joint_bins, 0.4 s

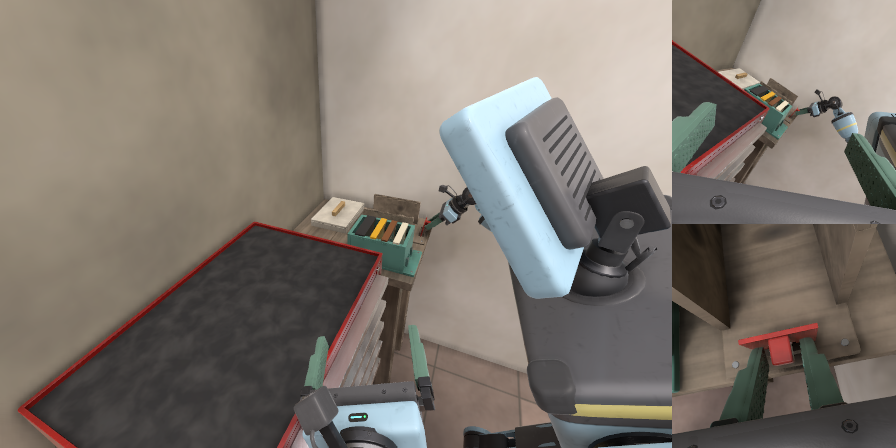R joints 0 44 60 101 -111 77 -24, 346 -682 858, 65 -6 -76, -9 -100 0, 28. L joints 72 72 -18 131 -42 41 -19, 402 171 1183, 22 -97 -7, -93 -23 28, 110. Torso joints 379. Base. Camera 352 419 1523, 28 -80 -53, -95 -33 -2

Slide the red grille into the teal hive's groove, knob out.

127 129 130 129 129 130 129 0 128 128 128 128 128 128 128 255 128 128 128 128
